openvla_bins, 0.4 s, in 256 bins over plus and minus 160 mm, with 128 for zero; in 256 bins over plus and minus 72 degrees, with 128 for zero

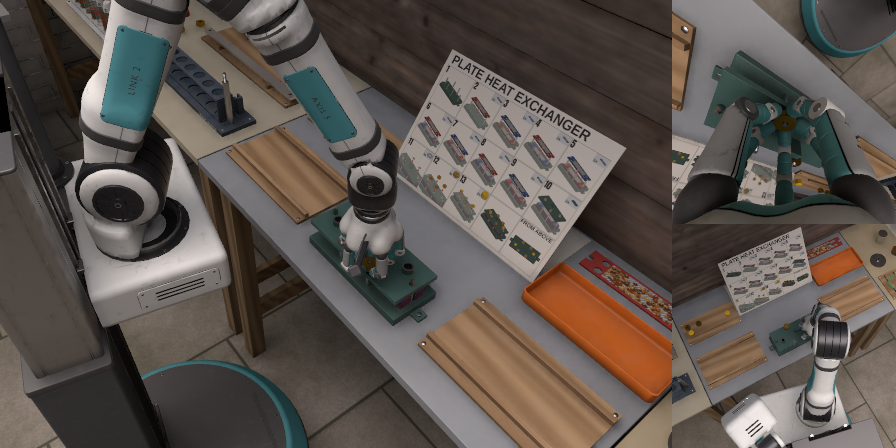R 62 70 1058, 3 61 79, -33 -74 58, 22, tips 0 -18 146, 18 -6 146, 11 16 146, -10 16 146, -17 -5 145. Base. Camera 886, 2 -70 -71

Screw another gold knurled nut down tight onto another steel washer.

128 127 128 130 158 167 11 128 129 127 127 129 127 127 127 127 128 127 127 128 128 128 128 128 128
